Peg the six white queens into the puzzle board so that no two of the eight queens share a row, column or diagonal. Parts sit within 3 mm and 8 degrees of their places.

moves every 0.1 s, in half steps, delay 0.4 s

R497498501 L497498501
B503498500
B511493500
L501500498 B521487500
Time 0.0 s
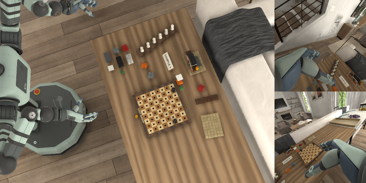C571 R407880361550553569572519433081t513490603i518589604m503590605r489590602e330850292 L409866482585549480499464407081t513510603i518411604m503411605r489410602e318828499

R506504496 B532480500
B541474499
B547470499
B551468499
B554466500
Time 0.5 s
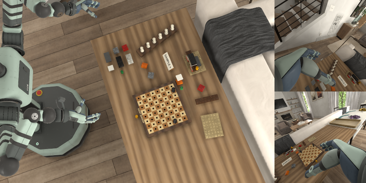C571 R414880358550553569572519433081t513490603i518589604m503590605r489590602e338849287 L417866478585549480499464407081t513510603i518411604m503411605r489410602e326828495

B555466500
B552467500
B548470499
B542474499
B534479499
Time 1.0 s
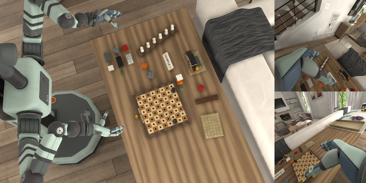C571 R444880341550553569572519433081t513490603i518589604m503590605r489590602e367849272 L447866462585549480499464407081t513510603i518411604m503411605r489410602e355828479

B525484500
B514491500
hold
hold
hold
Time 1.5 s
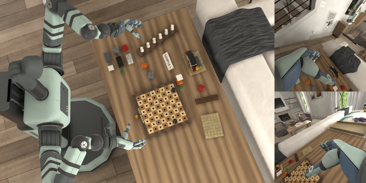C571 R466881329550553569572519433081t513490603i518589604m503590605r489590602e388850260 L469866450585549480499464407081t513510603i518411604m503411605r489410602e377828468

hold
hold
hold
hold
hold
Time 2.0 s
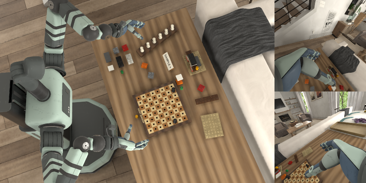C571 R466880329550553569572519433081t513490603i518589604m503590605r489590602e389849260 L469866450585549480498464407081t513510603i518411604m503411605r489410602e378828467

hold
hold
hold
Li499500500m500511500r500504501
Li497500500m500533492r500524499
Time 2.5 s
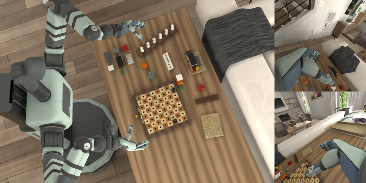C571 R467880329550553569572519433081t513490603i518589604m503590605r489590602e389850260 L470866449585549480498464407081t513510603i518411604m503411605r489410602e378828467

Li496500500m501547473r501550481
Li496500500m502538461r502549460
Lm502519467r502528457
Lm501505483
hold
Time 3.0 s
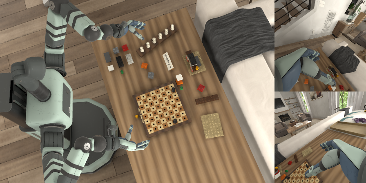C571 R467880329550553569572519433081t513490603i518589604m503590605r489590602e390850260 L470866449585549480498464407070t513510603i515411604m504445596r489438600e378828467

Lm500500498r500500496
L497504503t500498501i500501501
L493514508502502501500t500495502i500505502e491500503
L487528515504506501500t500499500i500501500e484502511
L482544522506510502500t500498500i500502500
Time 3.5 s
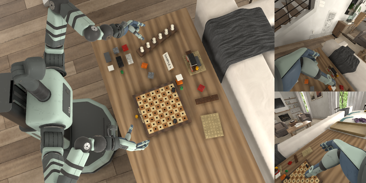C571 R467880329550553569572519433081t513490603i518589604m503590605r489590602e390850260 L470866449585549480498464407060t513510603i513412604m505463563r491466556e378828467

L480560529509514503500t500496500i500504500
L477576539513520504500t500494501i500505501
L473582542515524505500t500486502i500513502m500500498r500500499
L474582540517528506500t500497500i500502500m500501500r501500500
L475580538517528506500t500498499i500501499m500500501r500500501e475600576
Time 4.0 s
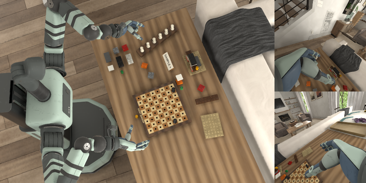C571 R467880329550553569572519433081t513490603i518589604m503590605r489590602e390849259 L467876453582551476492468405053t513506604i513417605m505463562r491466555e375831473

L475578536517528506500t500500499i500499499m500500501r500500501e475626576
L475578536519528506500t500497500i500503500e469646568
L478576535519530506500t500495500i500505500e463652549
L478580535517530506500
L475582536517528506500t500496500i500504500
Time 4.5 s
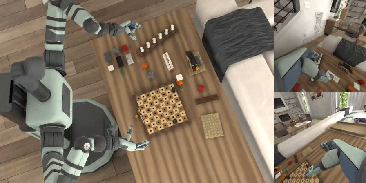C571 R467880329550553569572519433081t513490603i518589604m503590605r489590602e390850259 L460900464571561464467483407042t513498604i513424605m505463562r491466556e368855493

L473582535519528506500t500495500i500504500e435612497
L474584534517526506500t500497500i500504500
L476580534515522505500t500495500i500506500
L480572527511518504500
L482560523509514503500t500496500i500505500
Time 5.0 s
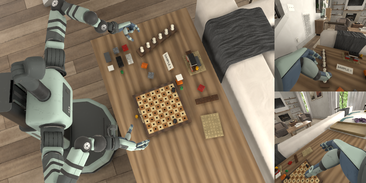C571 R467880329550553569572519433081t513490603i518589604m503590605r489590602e389850260 L454920472558570458446494416033t513492605i513430606m505463562r491466556e354893499

L486546516506508500500t500496500i500505500
L490534511t500496500
L492522506t500496500
L495512503t500495499i500506499r500500499
Lt499500500i499500500r501500500
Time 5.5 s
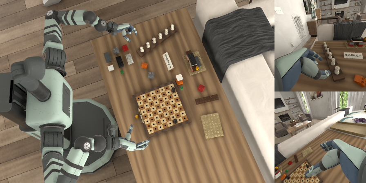C571 R467880329550553569572519433081t513490603i518589604m503590605r489590602e390850260 L449938479550575457435500424023t513486605i513438606m505463562r491466556e342908495

L498500499t500499500i500499500r501500500
Lr500500501
Li500499500r499500500
L498498499
hold
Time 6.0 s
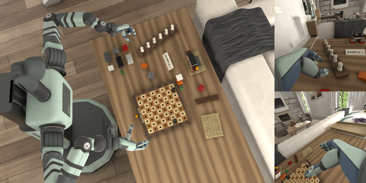C571 R467880329550553569572519433081t513490603i518589604m503590605r489590602e390850260 L448942480550575457435500424018t513482604i513440605m505463562r492466555e340910493

hold
L496496499
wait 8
L508506490e510502501
L517516480
L528522472
L532526468
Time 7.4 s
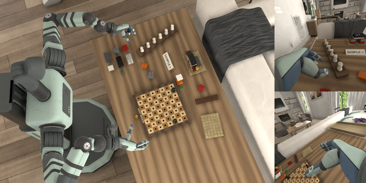C571 R467880329550553569572519433081t513490603i518589604m503590605r489590602e390850260 L448941480550575457435500424018t513482604i513440605m505463562r491466555e340910493

L532524468
L531524470
L525522477
L518516483e539466509
L510510489e522490503
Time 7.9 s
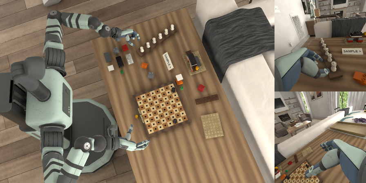C571 R467880329550553569572519433081t513490603i518589604m503590605r489590602e390849260 L455947473550575457435500424018t513482604i513440605m505463562r491466555e348906496

L504506495e509506499
L499504496
hold
hold
hold
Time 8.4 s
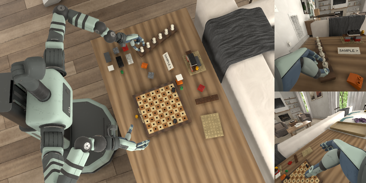C571 R467880329550553569572519433081t513490603i518589604m503590605r489590602e390850260 L460952469550575457435500424018t513482604i513440605m505463562r491466555e356900498

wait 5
L499500497
L499500496t500499500i500502500
Lt500495500i500505500
Li500505500
Lt500496500i500505500
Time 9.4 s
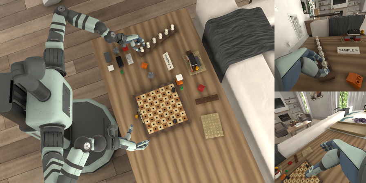C571 R467880329550553569572519433081t513490603i518589604m503590605r489590602e390849260 L460952468550575456435499424018t513482604i513440605m505463562r491466555e356901498

Lt499496500i500505500
Li500506500
Lt500496500i501506500
Lt500496500
Lt501496499i501504498
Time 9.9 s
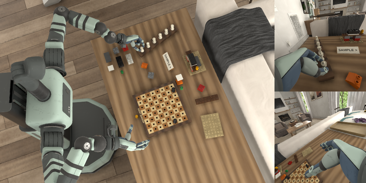C571 R467880329550553569572519433081t513490603i518589604m503590605r489590602e390849260 L461952468550575456435499424009t513476604i513446606m505463562r491466555e356901498

Lt501492498i501508497m500500498r500500498
Lt501489496i501512495m500500497
Lr500500497
Lt501489496i502512496m500500497
Lr500500498
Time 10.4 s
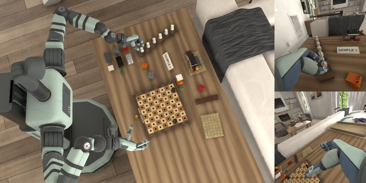C571 R467880329550553569572519433081t513490603i518589604m503590605r489590602e390849260 L461952468550575456435499424005t513474605i513450605m505463562r491466555e356901498

Lm500500497r500500498
L496496499
L496488499m500500497r500500498
L498476499
L499462497m500500498r500499498
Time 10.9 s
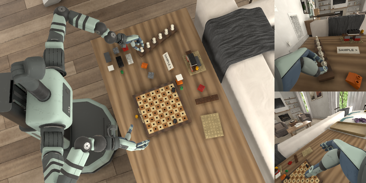C571 R467880329550553569572519433081t513490603i518589604m503590605r489590602e390849260 L461952468550575456435500424005t512474604i513450605m505463558r491466551e356901498

L499450497m500500498
L499452489e527400507
L504462470500502500500m500499498r500499499e544388500
L506468458500504500500e549414493
L508470450500506500500e549430487
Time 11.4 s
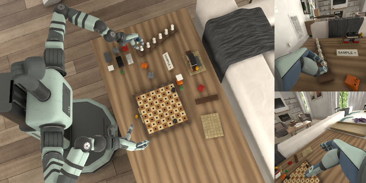C571 R467880329550553569572519433081t513490603i518589604m503590605r489590602e390849260 L461943468550575457435500424005t512474604i513450605m506463554r491465548e358894499

L513476430501512498500e567424476
L518486403501518498500e590424463
L520494389500522500500e597440454
L521498387500526500500
L520498389500528500500
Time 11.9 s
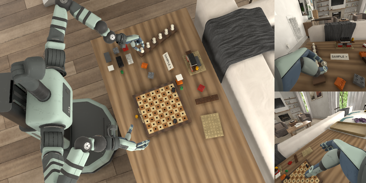C571 R467880329550553569572519433081t513490603i518589604m503590605r489590602e390849260 L462937457548575454431500428005t512474604i513450605m506462552r491464548e371870497

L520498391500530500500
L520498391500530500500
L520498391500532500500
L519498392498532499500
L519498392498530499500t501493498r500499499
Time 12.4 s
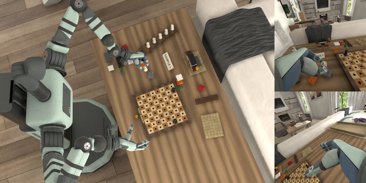C571 R467880329550553569572519433081t513490603i518589604m503590605r489590602e390849260 L468936427536575445416500446005t512474604i513450605m506462552r491464548e395858483

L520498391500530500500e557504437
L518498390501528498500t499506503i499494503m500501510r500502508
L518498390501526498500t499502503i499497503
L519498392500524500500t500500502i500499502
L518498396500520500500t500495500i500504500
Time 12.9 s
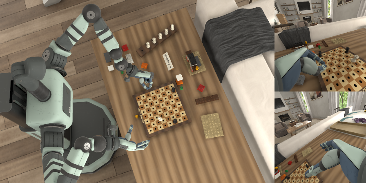C571 R467880329550553569572519433081t513490603i518589604m503590605r489590602e389849260 L473936397518575437404500472000t513467602i514458603m506462552r491464547e412856467

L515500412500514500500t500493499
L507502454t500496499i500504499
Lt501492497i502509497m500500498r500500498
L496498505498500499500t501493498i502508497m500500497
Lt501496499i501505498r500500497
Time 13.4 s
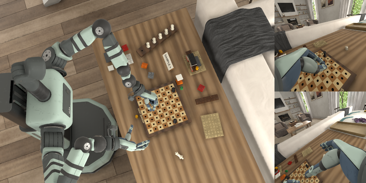C571 R467880329550553569572519433081t513490603i518589604m503590605r489590602e389849260 L478937369505576435400500492000t513467605i514456606m506463562r491466555e423858447

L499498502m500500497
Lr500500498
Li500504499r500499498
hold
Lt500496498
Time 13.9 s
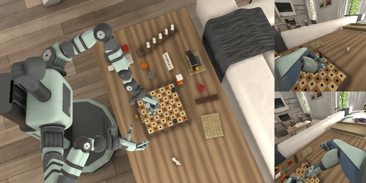C571 R467880329550553569572519433081t513490603i518589604m503590605r489590602e389849260 L478937368505575435400500492000t513466605i515457605m506463559r491466552e423858446

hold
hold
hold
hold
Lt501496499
